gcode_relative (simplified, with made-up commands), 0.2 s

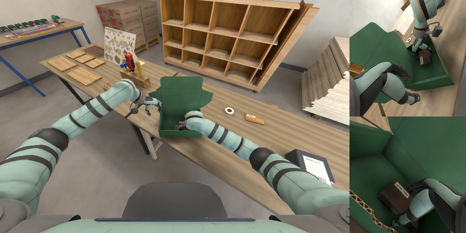R 493 -72 23, 0 0 -100, 100 1 0, 72, tips 13 -3 105, 18 81 105, 3 82 105. L 499 109 136, 0 0 -100, -50 87 0, 44, tips 12 -11 105, 17 -67 105, 4 -68 105. Base. Head 0 49. Camera 93 1 609, 62 0 -78, 0 -100 0

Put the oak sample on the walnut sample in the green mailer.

T1 G91 G1 X0.0 Y-0.4 Z23.7 A0.0 B0.0 C0.0 S72.2
T2 G91 G1 X0.0 Y0.0 Z0.0 A0.0 B0.0 C0.0 S43.4
